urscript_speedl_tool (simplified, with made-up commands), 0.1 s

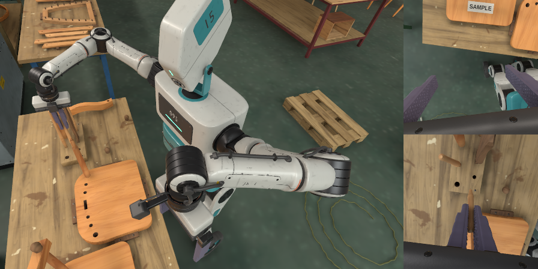R -534 845 764, 0 100 1, 93 0 38, 10. L 5 592 224, 0 100 0, -62 0 78, 128. Base. Camera 1111, 7 74 67, 100 -9 0

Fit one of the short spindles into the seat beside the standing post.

right: speedl(in_tool([-0.236, -0.040, -0.004, 0.00, 0.00, 0.00]), a=5)
right: rq_move(255)
left: speedl(in_tool([0.000, 0.000, 0.000, 0.00, 0.00, 0.00]), a=5)
left: rq_move(0)
set_base([0.000, 0.000, 0.00])
